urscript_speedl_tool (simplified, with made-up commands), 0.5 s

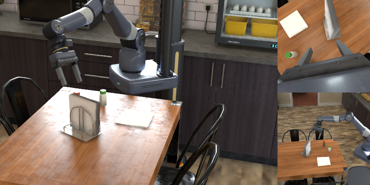R -252 681 1711, 37 83 -42, -57 -15 -81, 79. Camera 846, 1 39 92, 100 -3 0

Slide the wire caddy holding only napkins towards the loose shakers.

speedl(in_tool([-0.006, 0.080, 0.072, 0.11, 0.47, 0.31]), a=5)
rq_move(72)
